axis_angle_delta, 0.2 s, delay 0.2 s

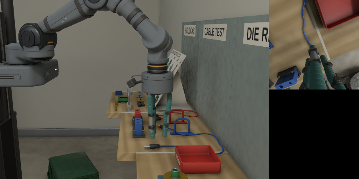R 583 -277 916, 1 0 -100, 35 -94 0, 34. Camera 514 -1176 1252, 0 98 -21, 100 0 0

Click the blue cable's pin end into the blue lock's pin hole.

position: 0.0 -0.4 0.0; rotation: -0.25 0.23 -0.94 1.3
